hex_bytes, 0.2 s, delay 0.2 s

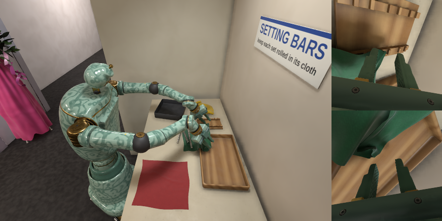R 223 728 686, 63 77 -5, 55 -41 73, 30. L 248 730 903, 63 77 -2, 77 -63 -6, 30. Base. Camera 786, -3 57 82, 100 5 0

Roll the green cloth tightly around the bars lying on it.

7B78327FF7CC7C1801B977F684E7F67BE7F8803B9A800800800
